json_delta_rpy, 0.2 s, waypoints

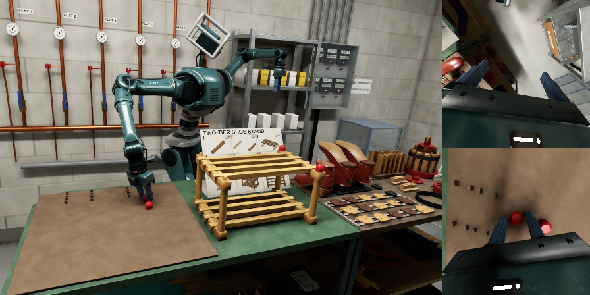R 71 -612 31, 8 25 -97, 95 -32 -1, 40. L 390 334 417, 0 0 -100, 0 100 0, 110. Base. Camera 680 -1562 578, -30 91 -28, 94 33 7

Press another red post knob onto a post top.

{"right": {"position": {"x": 0.1, "y": 0.0, "z": -5.1}, "rotation": {"roll": -0.1, "pitch": 0.0, "yaw": 0.0}}, "left": {"position": {"x": 0.0, "y": -0.1, "z": 0.1}}, "base": {"forward": -0.1, "left": -0.1, "turn_left": 0.0}}
